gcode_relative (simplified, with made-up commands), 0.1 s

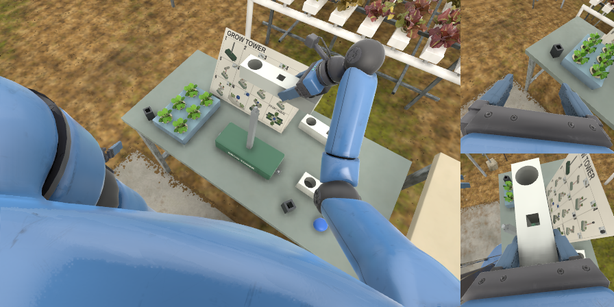R 595 24 368, 15 58 -80, 97 -26 0, 62. L 294 601 142, 74 24 -63, 34 -94 5, 94. Base. Camera 89 22 891, 41 16 -90, 36 -93 0

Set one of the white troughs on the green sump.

T1 G91 G1 X-9.0 Y5.2 Z0.0 A0.0 B0.0 C0.0 S52.0
